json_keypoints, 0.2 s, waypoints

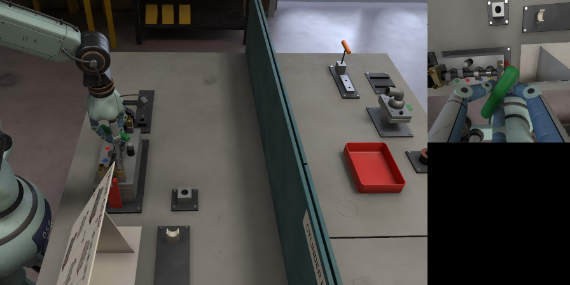R 304 48 250, 5 1 -100, -57 -82 -3, 4, tips 0 -12 146, 9 6 146, -5 4 146. Base. Camera 497 -758 977, 6 73 -68, 100 -6 3
{"arm": {"points": [298.8, 47.4, 370.2, 311.1, 57.9, 250.7, 297.4, 38.2, 250.0], "thumb": [0.0, -11.8, 146.5], "index": [9.3, 6.0, 146.3], "middle": [-5.5, 4.5, 146.1]}, "base": [0.0, 0.0, 0.000]}

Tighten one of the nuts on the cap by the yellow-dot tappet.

{"arm": {"points": [300.2, 51.6, 371.2, 314.1, 54.5, 251.6, 296.5, 45.0, 251.0], "thumb": [1.0, 2.1, 138.5], "index": [0.0, -6.9, 139.1], "middle": [-1.2, 0.4, 143.7]}, "base": [0.0, 0.2, 0.000]}
